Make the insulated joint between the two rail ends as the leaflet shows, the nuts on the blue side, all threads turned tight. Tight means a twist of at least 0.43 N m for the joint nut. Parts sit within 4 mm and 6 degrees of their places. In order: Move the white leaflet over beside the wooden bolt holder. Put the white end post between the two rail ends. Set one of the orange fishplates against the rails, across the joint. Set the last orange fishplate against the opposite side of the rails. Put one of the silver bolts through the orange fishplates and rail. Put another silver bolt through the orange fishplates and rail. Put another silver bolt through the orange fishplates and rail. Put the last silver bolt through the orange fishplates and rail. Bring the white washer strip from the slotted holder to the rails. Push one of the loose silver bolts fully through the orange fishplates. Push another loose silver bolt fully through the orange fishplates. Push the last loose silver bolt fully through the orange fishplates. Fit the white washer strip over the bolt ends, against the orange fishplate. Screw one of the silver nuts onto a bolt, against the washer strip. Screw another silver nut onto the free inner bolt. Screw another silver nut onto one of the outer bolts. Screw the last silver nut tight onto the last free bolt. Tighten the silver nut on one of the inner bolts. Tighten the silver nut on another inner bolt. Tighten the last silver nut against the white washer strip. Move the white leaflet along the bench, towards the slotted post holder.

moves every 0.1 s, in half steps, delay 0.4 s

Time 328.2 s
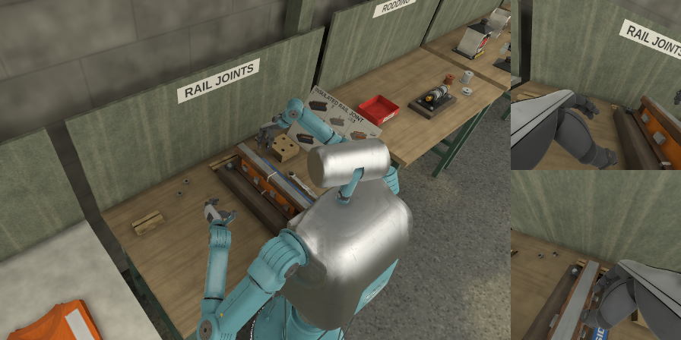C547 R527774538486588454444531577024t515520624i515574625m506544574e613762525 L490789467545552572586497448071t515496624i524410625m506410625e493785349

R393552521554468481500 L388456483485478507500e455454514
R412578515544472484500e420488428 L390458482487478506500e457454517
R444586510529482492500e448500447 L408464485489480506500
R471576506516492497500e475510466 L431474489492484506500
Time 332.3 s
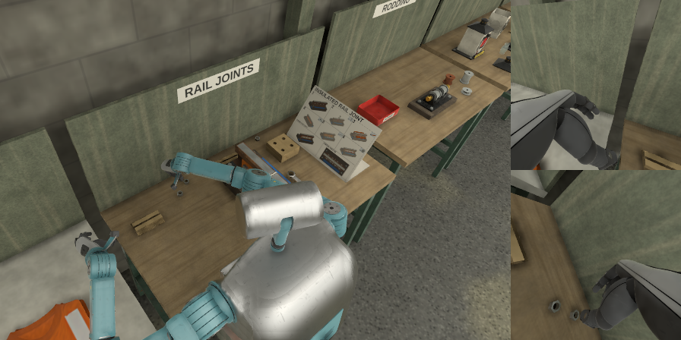C547 R439800511520594527417501556024t515520624i515574625m506544574e520752466 L391780419513571569598499483071t515496624i524410625m506410625e426777317

R501536502e500564513 L501538502e501554507
R500534500e499566508 L502536499e500554510
R500526500501500502500e496566508 L502526499e497552513
Re496544501 L502510499501500502500e500536513
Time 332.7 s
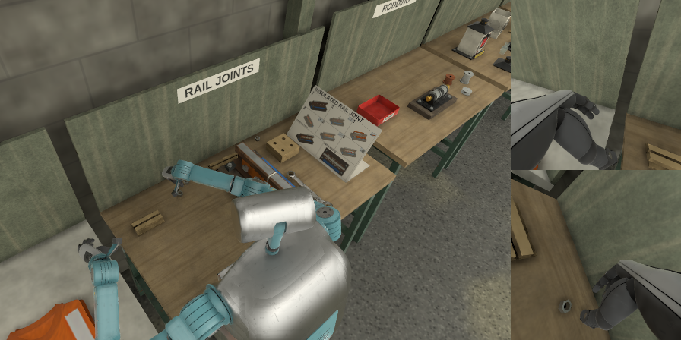C547 R439810510520594527417501556024t515520624i515574625m506544574e520767469 L391790419513571569598499483071t515496624i524410625m506410625e427790319

R502498499 Le502516509
hold
hold
hold
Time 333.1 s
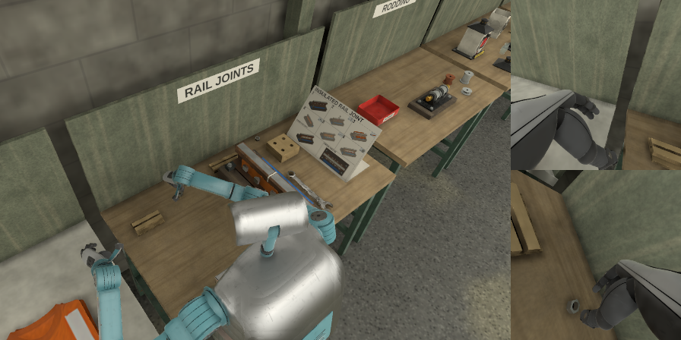C547 R439816511519594527417500556024t515520624i515574625m506544574e520781471 L391796419513571569598499483071t515496624i524410625m506410625e427801321

R505526506502510499500
R508546509502516499500e499504498
R508550509502514499500e501500502
R505540509500510500500e503498503
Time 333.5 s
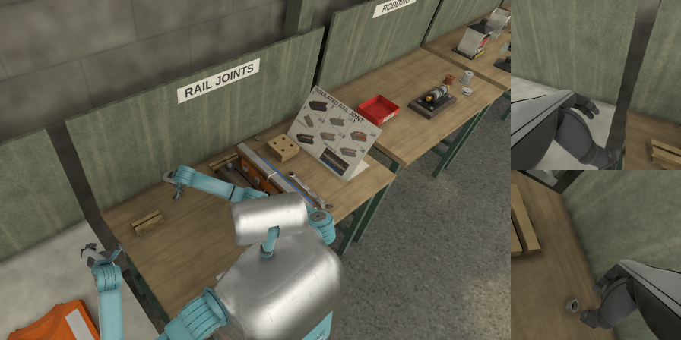C547 R439815510519594528417500556024t515520624i515574625m506544574e520783471 L391796419512571570598500483071t515496624i524410625m506410625e428803322

R503534503e501500502
R500528500e501502502
R502518499500500500500
hold
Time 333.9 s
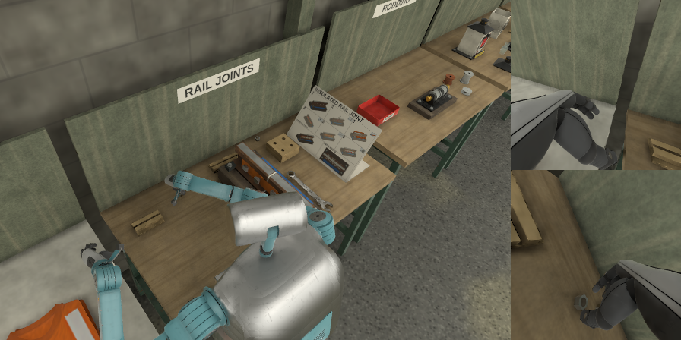C547 R440824512522594527422500563024t515520624i515574625m506544574e520784470 L391796419512571570598500483071t515496624i524410625m506410625e428803322

hold
Ri500499500
Rt501502500i500497500
Rt500505500i500495500
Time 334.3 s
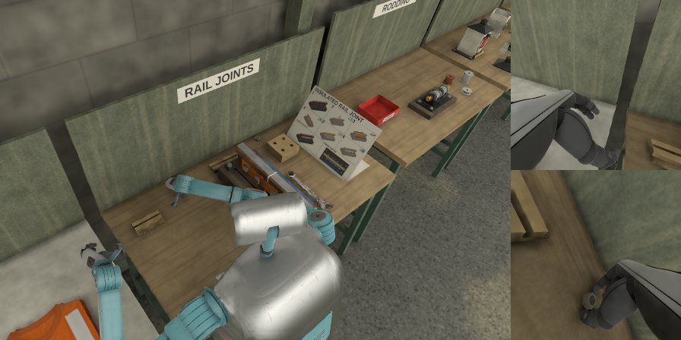C547 R441828512522594526423500564024t515520624i515574625m506544574e520784471 L391796419512571570598500483071t515496624i524410625m506410625e428803322

Rt500504500i500495500
Rt500504500i500494500
Rt500503501i500494500
Rt500503500i500494499
R500502500t500504500i500493499
Rt500505500i500494500
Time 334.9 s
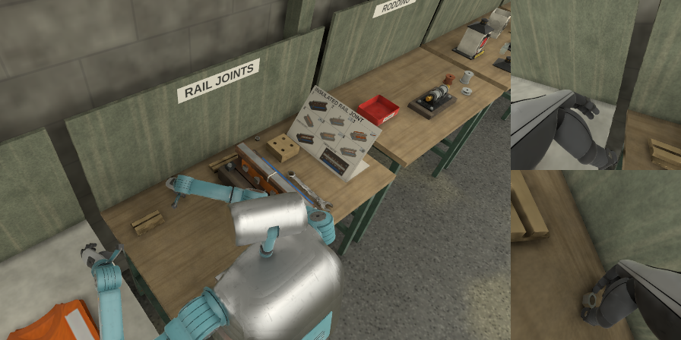C547 R441828512522594526423500564018t515524624i515571626m506544574e521784471 L391796419512571570598500483071t515496624i524410625m506410625e428803322

hold
Rt500502499i500499499
Rt501508498i501493498m500500498
Rt501514496i502487496m500500497
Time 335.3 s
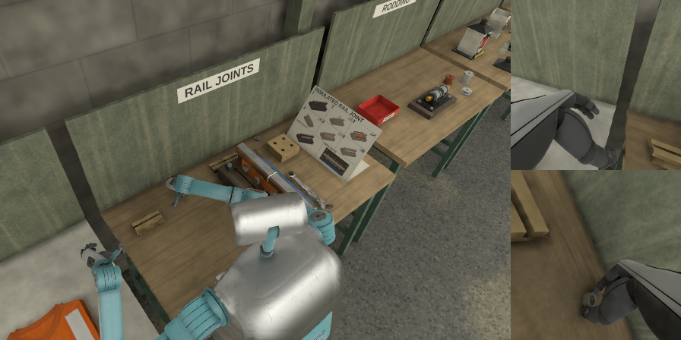C547 R441828512522594526423500564012t515527624i515565625m506544574e521784471 L391796419512571570598500483071t515496624i524410625m506410625e428803322

Rt501511497i501490497
Rt501511497i502489497m500500497
Rt501506498i501494498m500500497
Rt501505499i501495499m500500497
Rt501506498i501494498m500500497
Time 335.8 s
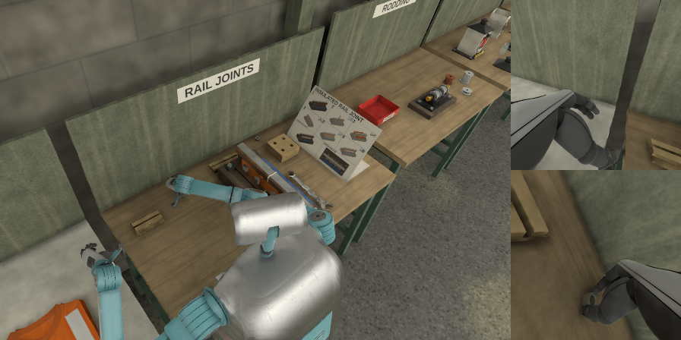C547 R441828512522594526423500564010t515529624i515563625m506544573e520784471 L391796419512571570598500483071t515496624i524410625m506410625e428803322

R500500500i501495499m500500497
R500490500m500500497
R500480500t500506499m500500497e501486507
R498474501t500505499m500500497e500480510
R500478500e500482510
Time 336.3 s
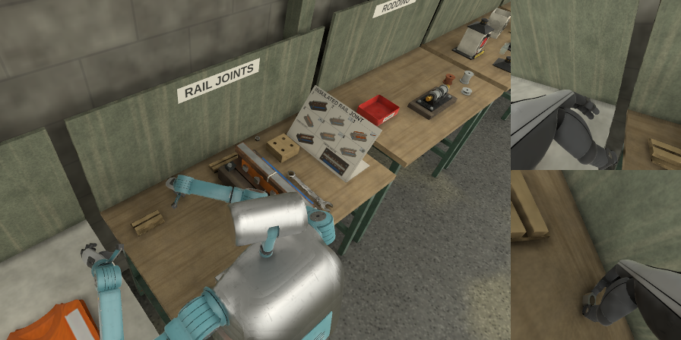C547 R441828512522594526423500564010t515528624i515563625m506544568e520784471 L391796419512571570598500483071t515496624i524410625m506410625e428803322

R500488500
hold
hold
hold
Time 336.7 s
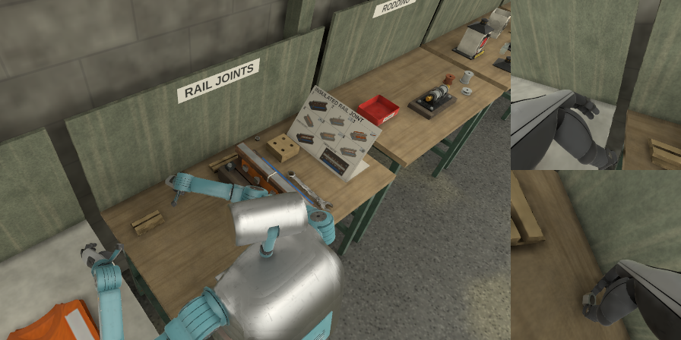C547 R441824512522594526423500564010t515529624i516564625m506544565e521782472 L391796419512571570598500483071t515496624i524410625m506410625e428803322

hold
Re501494504
Re502482512
Re503472516
Re503468516
Re501468514
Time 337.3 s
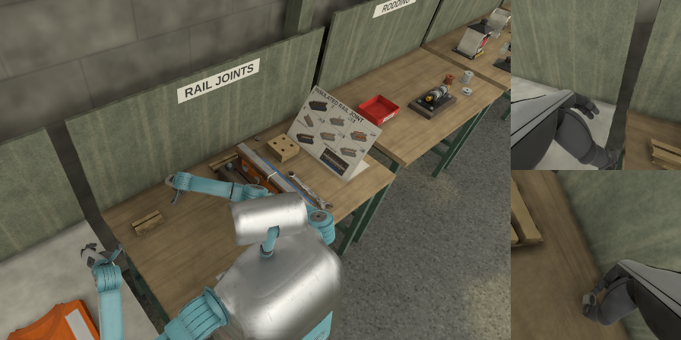C547 R441823512522594526423500564010t515529624i516564625m506544564e521781473 L391796419512571570598500483071t515496624i524410625m506410625e428803322

Re500468513
Re499466511
Re496466508
Ri501494498
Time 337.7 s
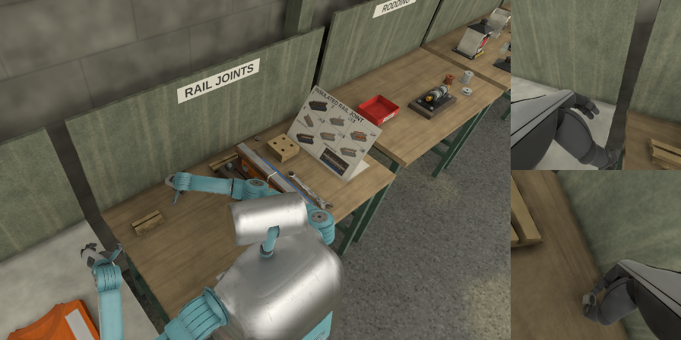C547 R441823512522594526423500564010t515529624i516564625m506544564e521776475 L391796419512571570598500483071t515496624i524410625m506410625e428803322

Rt501505499
hold
hold
R502476499498500501500 L495474504499508496500
